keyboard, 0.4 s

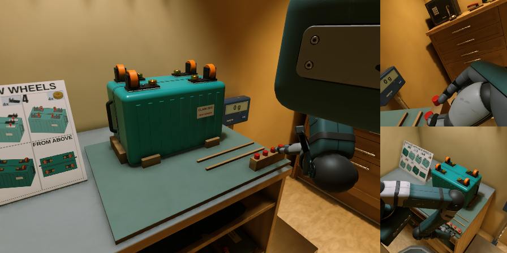R 286 320 563, -43 41 80, 89 3 46, 12, tips 15 28 125, 15 66 125, 7 43 74. Base. Camera 399, 0 41 91, 100 -1 0

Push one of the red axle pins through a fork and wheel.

> a8 f11 w13 i1 q2
